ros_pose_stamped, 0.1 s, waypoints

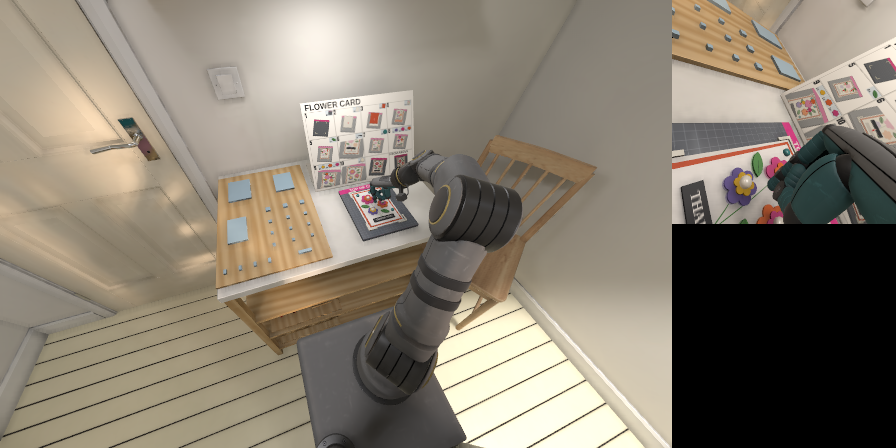R 493 -163 51, 3 2 -100, 85 53 4, 0, tips 18 37 68, 15 40 105, 5 36 62. Base. Head -18 50. Camera 13 134 578, 61 -20 -77, -31 -95 0
pose: {position: {x: 0.4926, y: -0.1634, z: 0.0507}, orientation: {x: 0.484, y: 0.875, z: 0.019, w: 0.009}}
gripper: {position: 0.0000}
thumb: {thumb_x: 0.0176, thumb_y: 0.0374, thumb_z: 0.0676}
index: {index_x: 0.0148, index_y: 0.0405, index_z: 0.1048}
middle: {middle_x: 0.0049, middle_y: 0.0364, middle_z: 0.0621}
base: {forward: 0.0000, left: 0.0000, turn_left: 0.000}
head: {pan: -0.313, tilt: 0.873}

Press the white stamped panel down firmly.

pose: {position: {x: 0.5011, y: -0.1712, z: 0.0329}, orientation: {x: 0.599, y: 0.800, z: 0.021, w: 0.017}}
thumb: {thumb_x: 0.0181, thumb_y: 0.0381, thumb_z: 0.0680}
index: {index_x: 0.0148, index_y: 0.0404, index_z: 0.1047}
middle: {middle_x: 0.0049, middle_y: 0.0364, middle_z: 0.0620}
base: {forward: 0.0000, left: -0.0001, turn_left: 0.000}
head: {pan: -0.311, tilt: 0.873}
